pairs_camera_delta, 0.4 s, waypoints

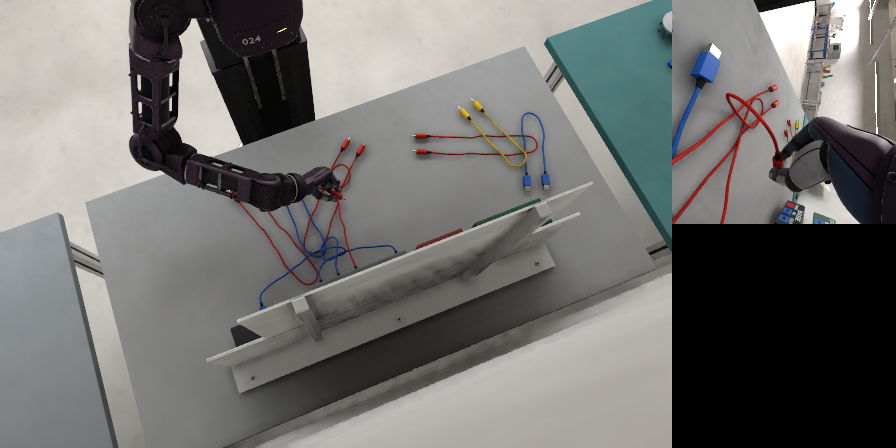R -1 -71 1201, 66 47 58, 38 -88 28, 2, tips 13 29 104, 13 50 105, 5 38 53, -8 36 47, -18 35 43. Base. Camera 2058, -2 -30 -95

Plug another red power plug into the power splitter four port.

position x=-18 y=+48 z=-52 rotation rx=+0.5 ry=+7.4 rz=+22.9 grip=-2 thumb thumb_x=+0 thumb_y=+11 thumb_z=-3 index index_x=+3 index_y=-13 index_z=-5 middle middle_x=+0 middle_y=+0 middle_z=+0 ring ring_x=+0 ring_y=-1 ring_z=+0 little little_x=+1 little_y=-1 little_z=+1
